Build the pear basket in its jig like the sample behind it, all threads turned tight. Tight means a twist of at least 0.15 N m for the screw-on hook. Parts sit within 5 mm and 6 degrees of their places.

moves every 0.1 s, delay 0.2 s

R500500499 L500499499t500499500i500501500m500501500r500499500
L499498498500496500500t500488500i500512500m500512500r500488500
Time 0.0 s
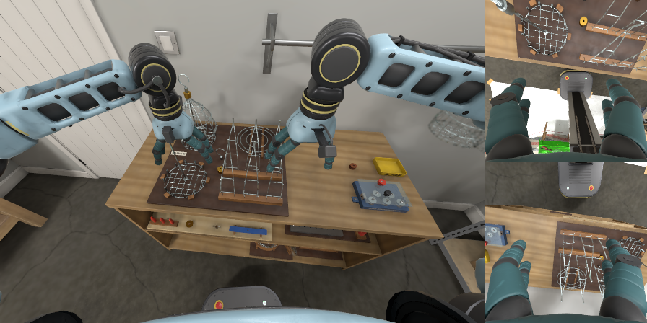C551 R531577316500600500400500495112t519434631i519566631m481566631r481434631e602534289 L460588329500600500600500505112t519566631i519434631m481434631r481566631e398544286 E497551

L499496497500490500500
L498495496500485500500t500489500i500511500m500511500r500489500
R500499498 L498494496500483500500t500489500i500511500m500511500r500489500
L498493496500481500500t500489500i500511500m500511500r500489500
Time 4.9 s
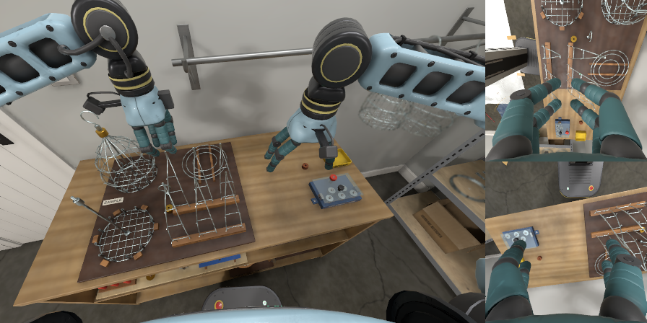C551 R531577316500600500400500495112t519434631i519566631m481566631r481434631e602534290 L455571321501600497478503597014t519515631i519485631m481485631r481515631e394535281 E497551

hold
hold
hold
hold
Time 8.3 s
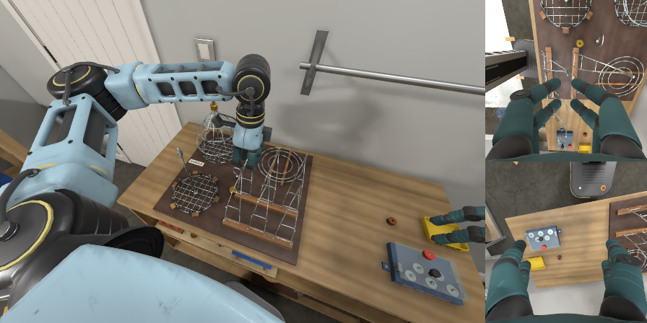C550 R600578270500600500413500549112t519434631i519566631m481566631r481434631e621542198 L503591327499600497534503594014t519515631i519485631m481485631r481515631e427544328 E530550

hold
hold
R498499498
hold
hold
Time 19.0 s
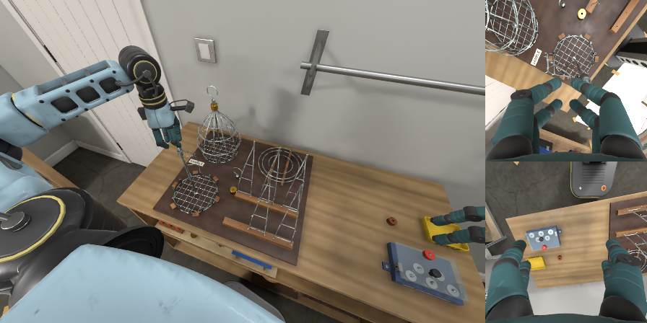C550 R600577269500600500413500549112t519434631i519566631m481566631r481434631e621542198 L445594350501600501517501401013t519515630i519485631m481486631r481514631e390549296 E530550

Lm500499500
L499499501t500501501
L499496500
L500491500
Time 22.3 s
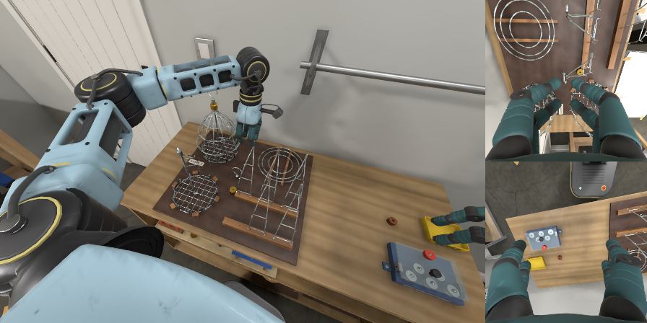C550 R600577269500600500413500549112t519434631i519566631m481566631r481434631e620541198 L504599358499600497466497406014t519515631i519485631m481485631r481515631e433549330 E530550

Lt500494500i500505500m500505500r500495500
hold
Lt500494499i500505500r500495500
Lt500494499i500505500m500505500r500495500
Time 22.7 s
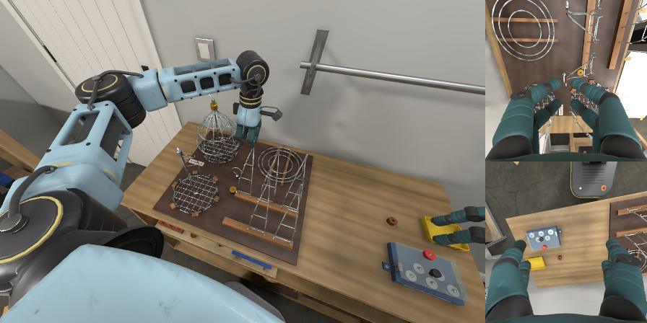C550 R600577269500600500413500549112t519434631i519566631m481566631r481434631e620541198 L504600358499600497466497406007t519511632i519488631m481488631r481512631e433549330 E530550

Lt500495500i500505500m500505500r500495500
Lt500499500i500505500r500495500
Lt500499500i500501500r500498500
Lt500495497i500508496m500506497r500493497
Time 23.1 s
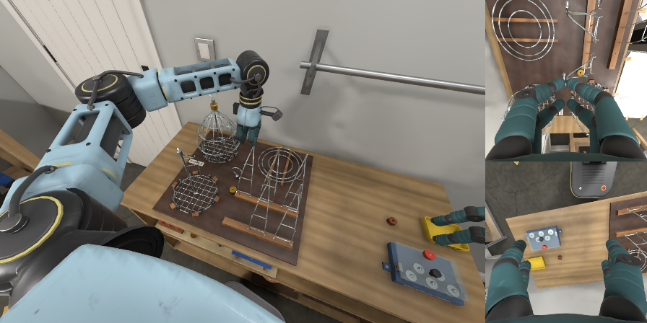C550 R600577269500600500413500549112t519434631i519566631m481566631r481434631e620541198 L504600358499600497466497406000t519507632i519491632m481492631r481507631e433549330 E530550

Lt500489495i500515492m500513493r500487493
Lt500486493i500520489m500518490r500482489
L499499499i500518490r500483490
L499496499i500519490
L499492499
L500487499
L499484499
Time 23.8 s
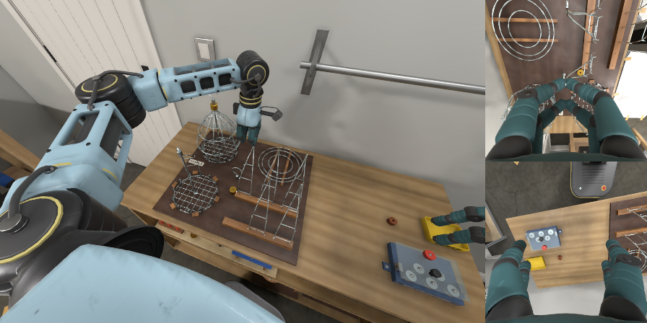C550 R600577269500600500413500549112t519434631i519566631m481566631r481434631e620541198 L504599358499600497466497406000t519506631i519493631m481494630r481505630e433549330 E530550

L499483499
L499485499
L499489499
hold
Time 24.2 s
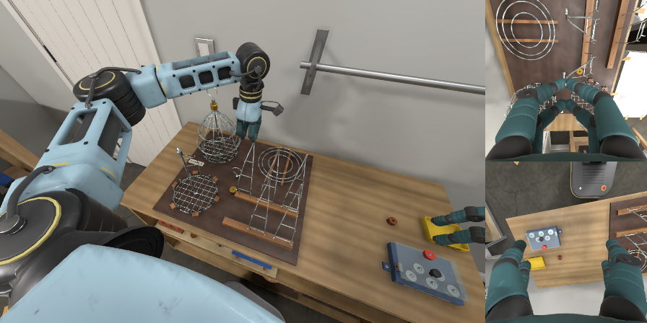C550 R600577269500600500413500549112t519434631i519566631m481566631r481434631e620541198 L504594358499600497466497406000t519506631i519493631m481494630r481505630e433547330 E530550

hold
hold
hold
L499499499500499500500
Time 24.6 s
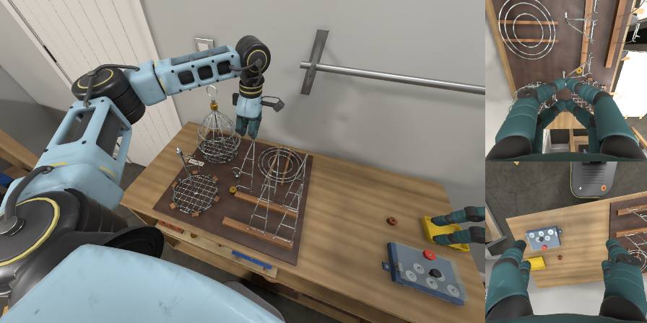C550 R600577269500600500413500549112t519434631i519566631m481566631r481434631e620541198 L504592358499600497466497406000t519506631i519493631m481494630r481505630e434547330 E530550

L498497499500497500500
L496496498500494500500
L493494497500492500500
L489493496500488500500
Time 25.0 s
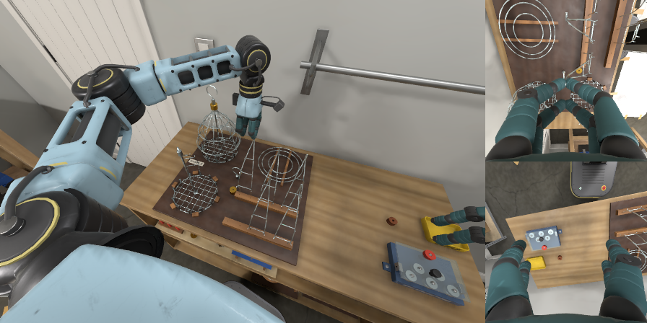C550 R600577269500600500413500549112t519434631i519566631m481566631r481434631e620541198 L503592358499600497469497405000t519506631i519493631m481494630r481505630e433546330 E530550

L486492495500484500500
L483491494500479500500
L480491493501476500500e482496494
L478492493501473500500e479494492
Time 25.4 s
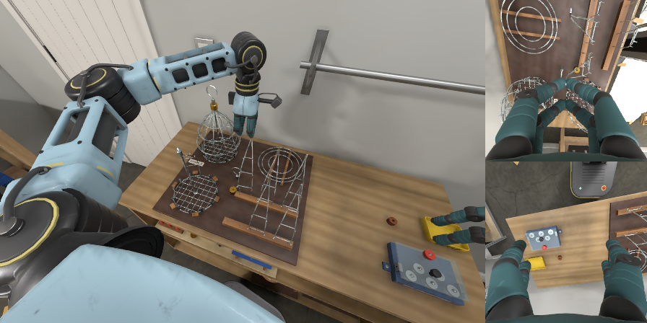C550 R600577269500600500413500549112t519434631i519566631m481566631r481434631e620541198 L499589356499600497486497401000t519506631i519493631m481494630r481505630e429546329 E530550

L477493492501472500500e478495491
L476495492501471500500
L475495491501470500500
L475497491501470501500
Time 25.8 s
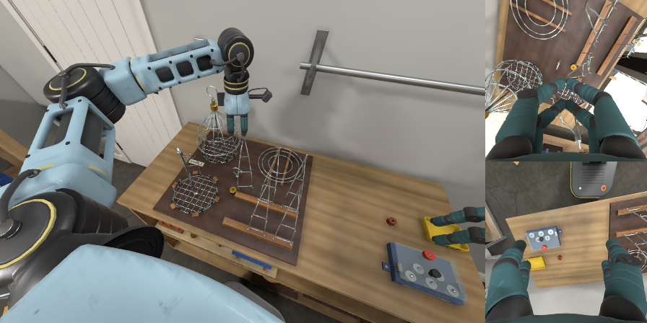C550 R600577269500600500413500549112t519434631i519566631m481566631r481434631e620541198 L493587354500600498513498401000t519506631i519493631m481494630r481505630e422545326 E530550

L476498491500470501500
L477499492500471501500
L478499493500471501500
L479500493501471501500
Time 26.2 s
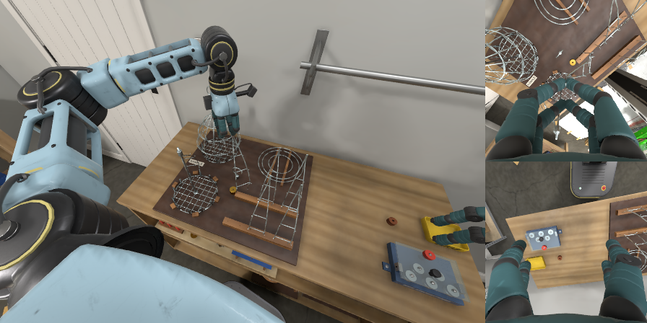C550 R600577269500600500413500549112t519434631i519566631m481566631r481434631e621541198 L485587352500600500547500412000t519506631i519493631m481494630r481505630e415545322 E530550

L480500493501471501500
L482501493501471501500
L483501494500471501500
L485501494500471501500
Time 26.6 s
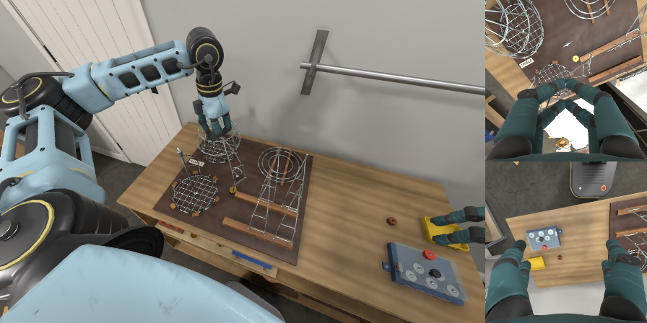C550 R600577269500600500413500549112t519434631i519566631m481566631r481434631e621541198 L478587350499600501574501432000t519506631i519493631m481494630r481505630e409546318 E530550

L485501495500470501500
L487501495500470501500
L487500496500470501500
L488500497500471501500
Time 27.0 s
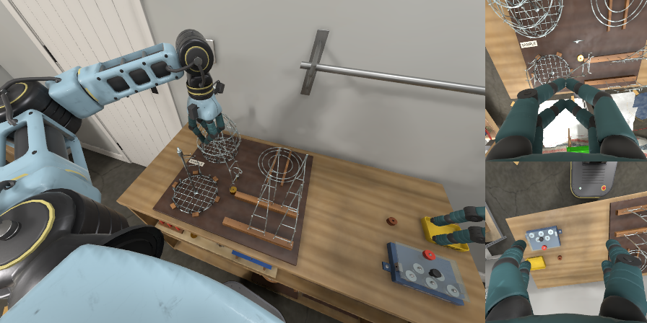C550 R600577269500600500413500549112t519434631i519566631m481566631r481434631e621541198 L473587348498600500592502462000t519506631i519493631m481494630r481505630e405547316 E530550

L488500497500471501500
L489501497500471501500
L489501497500471501500
L489501497500471501500
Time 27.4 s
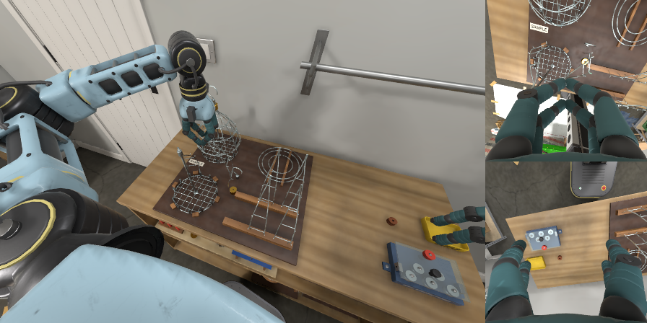C550 R600577269500600500413500549112t519434631i519566631m481566631r481434631e621541198 L469588347497600499600503500000t519506631i519493631m481494630r481505630e403547313 E530550

L489500497500471501500
L488501497500471500500
L488501497500473500500
L488502497500475500500
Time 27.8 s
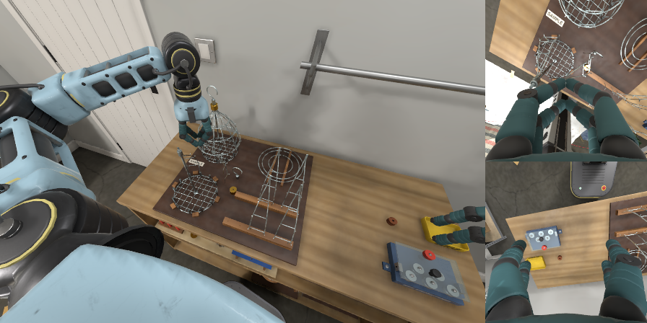C550 R600577269500600500413500549112t519434631i519566631m481566631r481434631e621541198 L465588347497600498594504533000t519506631i519493631m481494630r481505630e401548311 E530550

L489502496500479501500
L491502496500483501500
L492501496500487500500
L494501497500491500500
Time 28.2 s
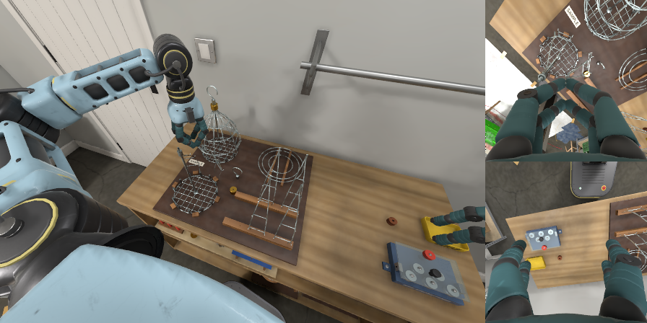C550 R600577269500600500413500549112t519434631i519566631m481566631r481434631e621541198 L461589346497600497582504557000t519506631i519493631m481494630r481505630e398548309 E530550

L495501497500494500500
hold
hold
L500499499
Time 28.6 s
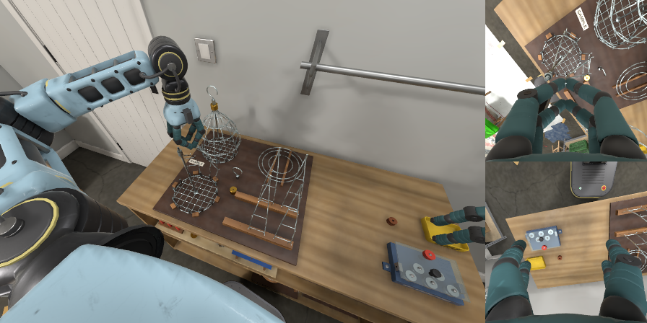C550 R600577269500600500413500549112t519434631i519566631m481566631r481434631e621541198 L459589345497600497577504564000t519506631i519493631m481494630r481505630e397549307 E530550

hold
hold
hold
L500500499
